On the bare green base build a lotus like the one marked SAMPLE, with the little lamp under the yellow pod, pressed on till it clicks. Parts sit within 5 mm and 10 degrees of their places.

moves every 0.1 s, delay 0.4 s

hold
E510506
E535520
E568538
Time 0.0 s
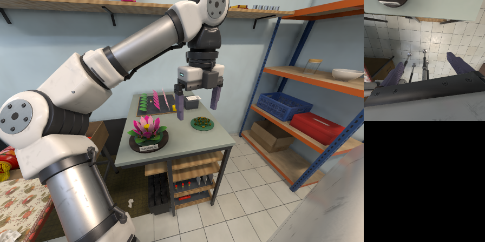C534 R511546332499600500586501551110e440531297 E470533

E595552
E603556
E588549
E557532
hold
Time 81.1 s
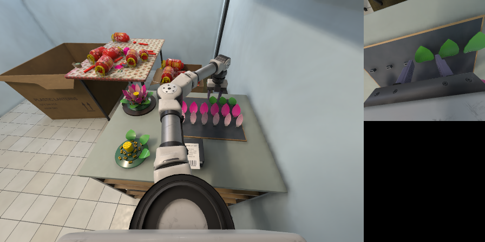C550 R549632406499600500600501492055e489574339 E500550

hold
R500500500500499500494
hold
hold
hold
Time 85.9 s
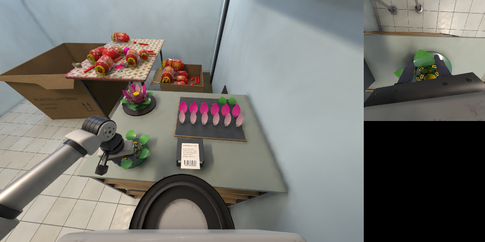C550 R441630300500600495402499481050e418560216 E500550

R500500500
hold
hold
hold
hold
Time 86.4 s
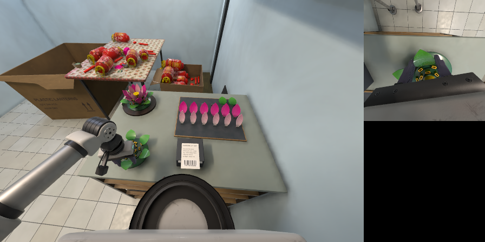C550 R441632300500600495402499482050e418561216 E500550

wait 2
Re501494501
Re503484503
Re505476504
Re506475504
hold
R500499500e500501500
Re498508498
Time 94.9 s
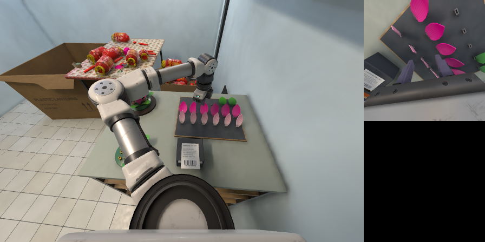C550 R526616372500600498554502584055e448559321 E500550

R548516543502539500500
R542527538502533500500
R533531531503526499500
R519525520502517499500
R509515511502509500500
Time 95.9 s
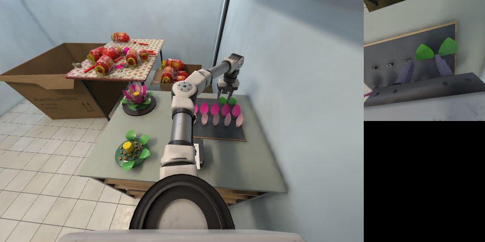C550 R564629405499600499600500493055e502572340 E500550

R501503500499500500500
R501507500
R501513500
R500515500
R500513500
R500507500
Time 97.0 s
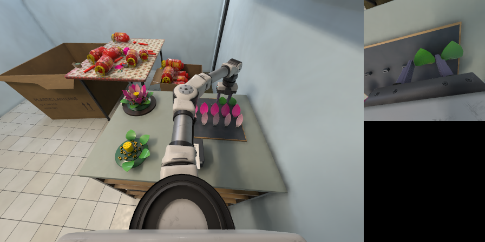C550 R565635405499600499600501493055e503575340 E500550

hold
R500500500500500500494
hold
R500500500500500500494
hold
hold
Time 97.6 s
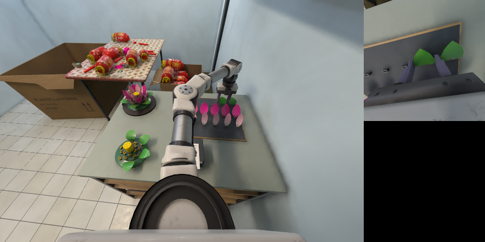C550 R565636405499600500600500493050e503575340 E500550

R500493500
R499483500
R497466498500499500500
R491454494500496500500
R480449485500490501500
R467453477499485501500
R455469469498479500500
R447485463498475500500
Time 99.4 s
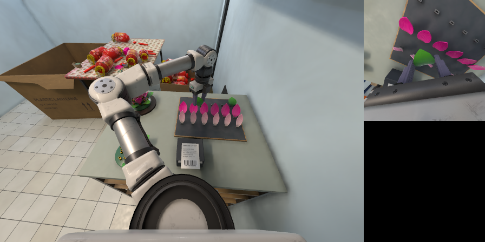C550 R518610372498600500576502565050e447557319 E500550

R443501461499472501500
R443501461500472501500
R443500461500473501500
R443500461500473501500
R443500461500473501500
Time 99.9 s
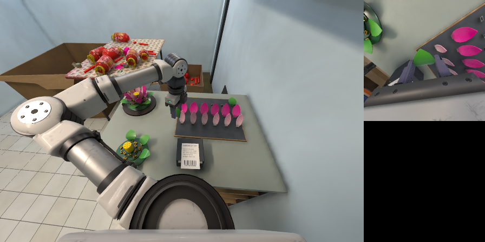C550 R489610352497600498538503593050e424554292 E500550

R443500461500473501500
R443500461500473502500
R444501462500473502500
R447505464500474502500
R451510467500476501500
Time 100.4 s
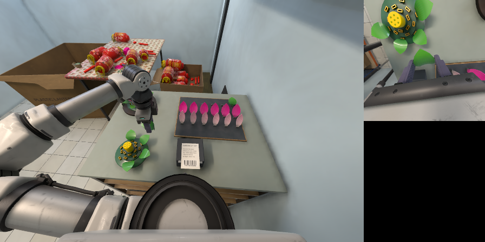C550 R460610332497600498490502599050e414554257 E500550

R459523473500481501500
R470534480500486501500
R482540488500492501500
R492537494500496501500
R497526498
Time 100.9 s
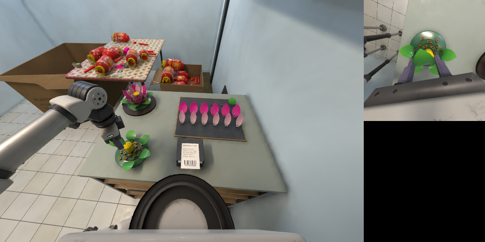C550 R433612312496600496446501584050e416556226 E500550

R500514500
hold
hold
hold
R499501500
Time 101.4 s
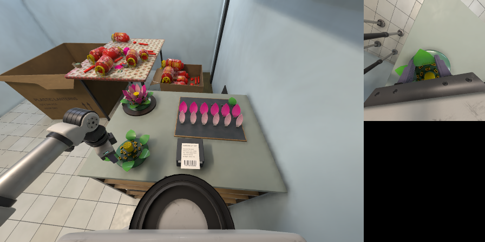C550 R424629306495600496435500576050e417564219 E500550

R498503500
R499504500
R500504500
R500503500
R500503500
R500503500
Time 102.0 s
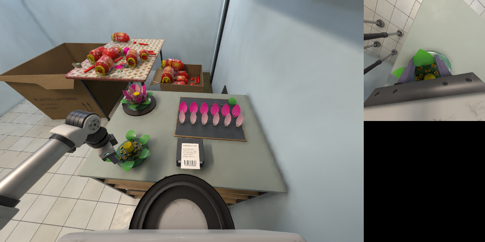C550 R424630306495600496435500576050e416565219 E500550

R500500500
hold
hold
hold
hold
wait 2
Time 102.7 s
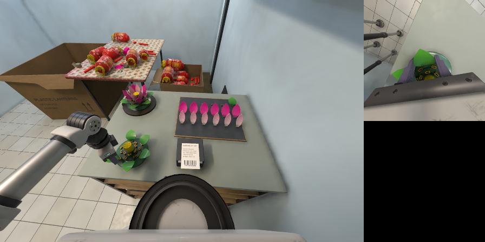C550 R424632306495600496435500576050e416566219 E500550

R500499500
hold
R500499499
hold
R501500500
R501502500
R500503500
R500503500
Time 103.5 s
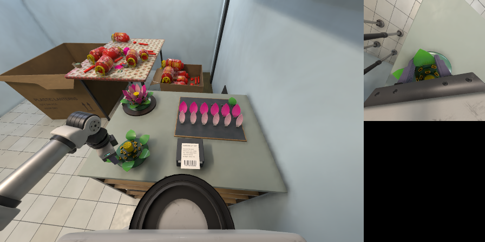C550 R424631306495600496435500576050e416565219 E500550

R500504500
R500505500
R500506500
R500505500
hold
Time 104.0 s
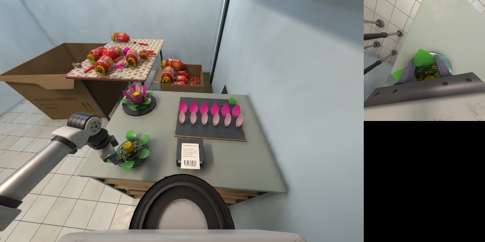C550 R424632306495600496435500576050e416566219 E500550

hold
hold
R500500500500500500510
R500500500500500500505
hold
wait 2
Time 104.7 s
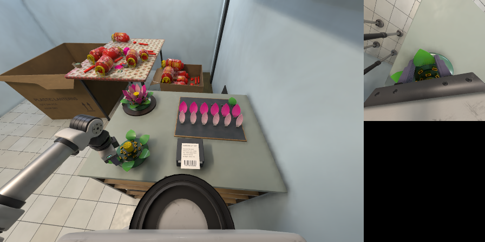C550 R424634306495600496435500576050e416567219 E500550

hold
hold
hold
R500492500
R501482501
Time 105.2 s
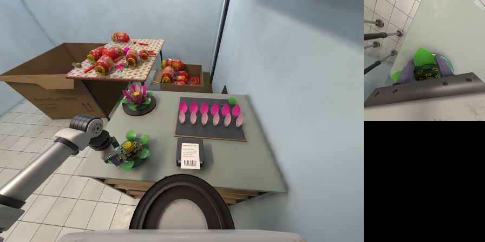C550 R424634306495600496435500576055e416567219 E500550

R506467504500502500500
R514458509500506499500
R529462517499513499500
R542474525499518499500
R553488532499522499500
R557496535500525498500
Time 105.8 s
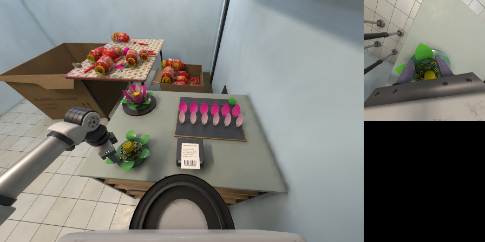C550 R426625307495600496436500577055e417563219 E500550

R560500536500526498500
R560500536500526498500
R560500536500526499500
R560500537500526499500
R560500537500525498500
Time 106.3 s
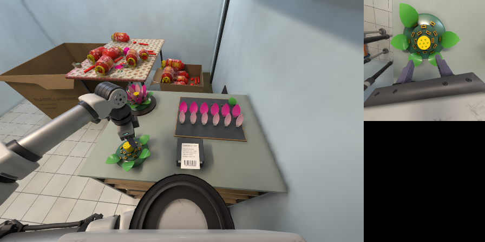C550 R449615322496600497468502595055e413557239 E500550

R560500536500525498500
R559500536500526498500
R559500537500526499500
R559500537500526499500
R560500537501525499500
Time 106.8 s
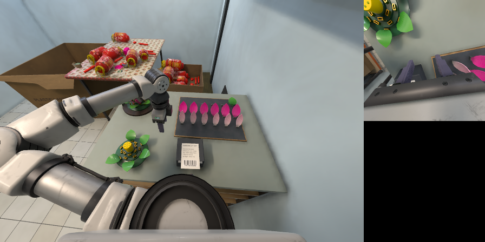C550 R480616341497600497513503599055e417556275 E500550

R560500537501525498500
R560500537501526498500
R559500538501526499500
R559499538501526499500
R559499538501525499500
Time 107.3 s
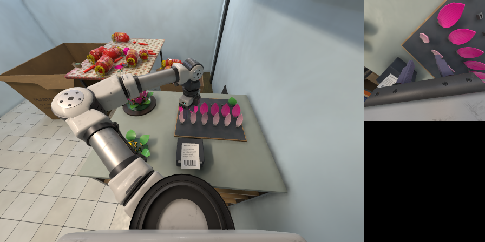C550 R511615360497600498556503583055e435557308 E500550

R559500538501525499500
R559500538502526499500
R559501538502526498500
R558507539502525499500
R557516538502525499500
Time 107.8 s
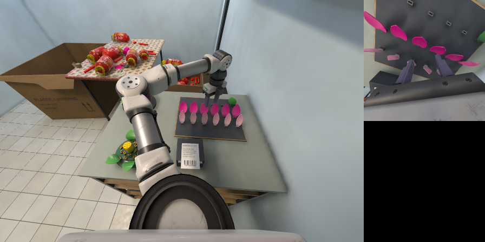C550 R541615379498600498587502550055e463561330 E500550

R550527533502522499500
R539532527502517499500
R523527519502511500500
R511516511501506500500
R502507506
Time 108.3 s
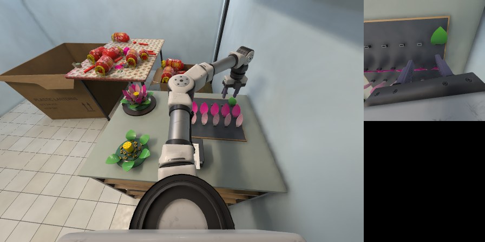C550 R571620398500600499600500506055e499565339 E500550

hold
hold
hold
R500500500
hold
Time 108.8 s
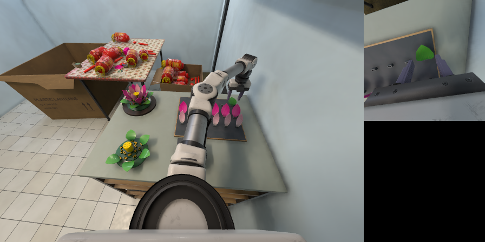C550 R580629404500600500600500492055e519572338 E500550

R501504500
R502508500
R502513500500500501500
R501515500
R500513500
R499507500
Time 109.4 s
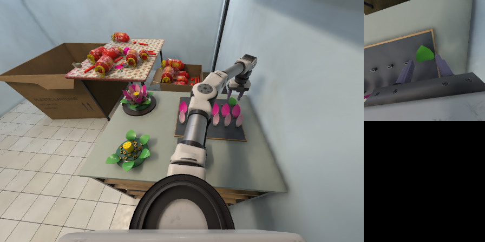C550 R580629404500600500600500492055e519572338 E500550

R499503500
R500501500
hold
R500500500500500500494
hold
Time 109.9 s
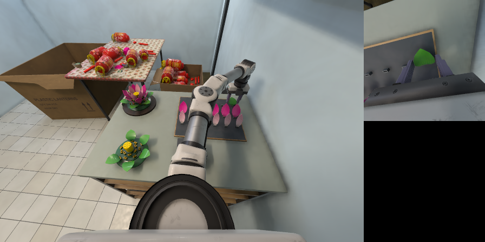C550 R581635404499600500600501492055e520575338 E500550

hold
R500500500500500500494
hold
R500500500500500500494
hold
hold
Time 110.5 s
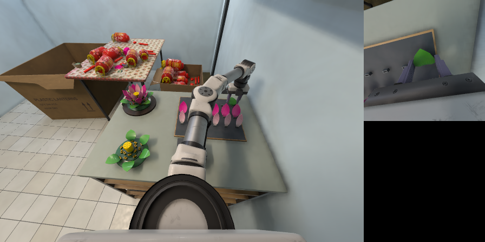C550 R581636404499600500600501492050e520575338 E500550

R500492500
R500482500
R496464498500499500500
R489452494500497500500
R475448487500494500500
R460454480499491500500
R447471474499488501500
R439488470499486501500
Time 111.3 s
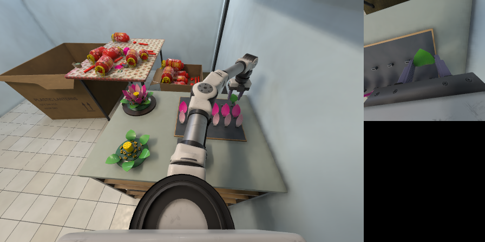C550 R580626404499600500600501493050e519572338 E500550

R436498468499486501500
R435500468499485501500
R436500468499485501500
R436501467499485500500
R435501468499485500500
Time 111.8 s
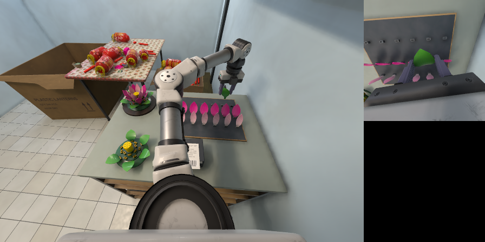C550 R557610392498600501599502512050e490560338 E500550

R435501468499485501500
R436501468499485501500
R436501468499485501500
R435501469500485500500
R436501469500485500500
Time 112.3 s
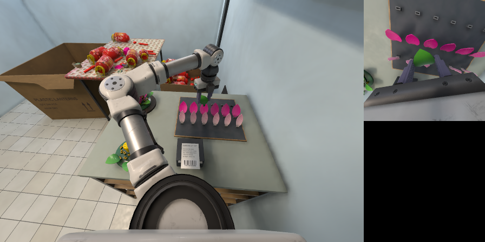C550 R524610376498600501593502538050e455558325 E500550

R436501468500485501500
R436501468499485501500
R436501469500485500500
R436500469500485500500
R436500469500485501500
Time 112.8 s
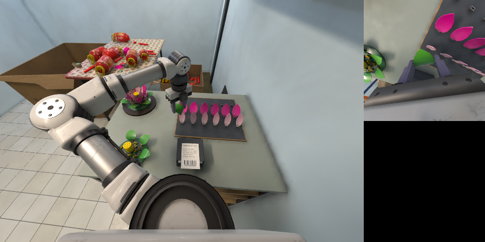C550 R492610359497600502580502561050e429557301 E500550

R437501469500485501500
R437504470501485501500
R437509470501485501500
R438522471501486501500
R443534472500487501500
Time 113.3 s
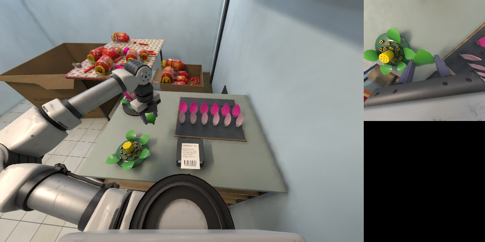C550 R459610343496600501561502579050e414559269 E500550

R453541477500489500500
R464539483500491500500
R478528490501495501500
R489515495501497501500
R497505498
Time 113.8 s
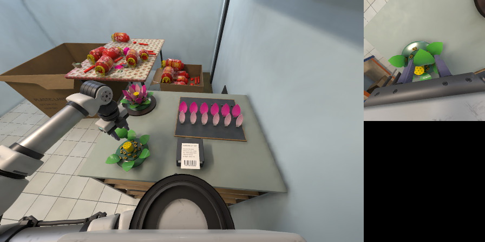C550 R428620327495600501539501592050e411566241 E500550

hold
R500500500
hold
hold
R500501501
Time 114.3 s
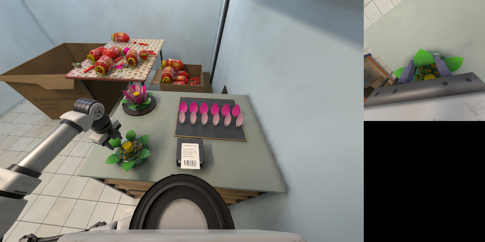C550 R420630323494600502533500594050e412572233 E500550

R499503502
R499503501
R500503500
R500503500
R500503500
R500504500
R500505500
R500506500
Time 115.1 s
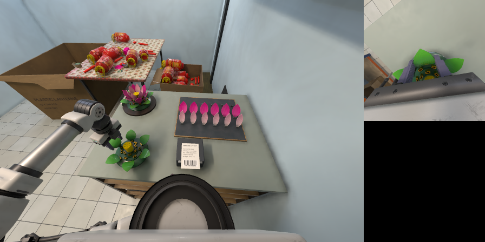C550 R420632323494600501533500594050e412573233 E500550

R499505500
hold
hold
R500500500
hold
